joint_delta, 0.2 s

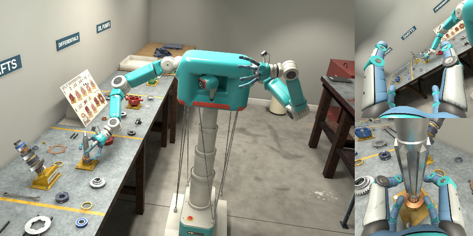R joints 14 65 -42 83 -13 -43 -121, 509 -619 78, 75 -49 -45, -65 -41 -64, 59, tips 0 -34 123, 33 0 123, 0 39 124, -39 0 124. L joints 54 41 -3 108 -66 71 -104, 417 116 566, 2 -99 -14, -99 -4 12, 126, tips 0 73 123, 73 0 123, 0 -73 123, -73 0 123. Torso joints 559. Base. Camera 1787 -7 957, -90 -10 -43, -14 99 6

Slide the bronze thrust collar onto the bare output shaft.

R500500500499499501501485t500498500i503500500m500462484r538500484 L500500500500500500500500 B500500500
